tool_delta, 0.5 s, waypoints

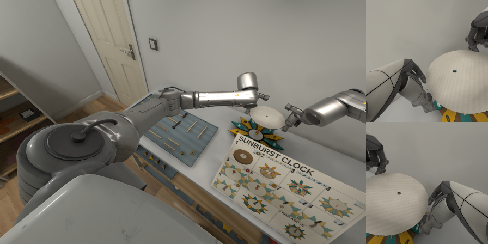R 505 516 430, -10 99 9, 66 0 75, 17, tips 16 27 122, 17 74 123, 7 47 80, -11 44 72. L 374 517 545, 10 99 -10, -66 -1 -75, 17, tips 16 -28 122, 17 -74 124, 7 -47 80, -11 -43 72. Base. Head 35 48. Camera 1548, 0 75 66, 100 0 0

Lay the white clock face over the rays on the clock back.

R498499500500501500497t500501499i500498499m500501500r500500500 L508500500500500501499t500499501i500500501m500500500r500500499 B500499500 E500500
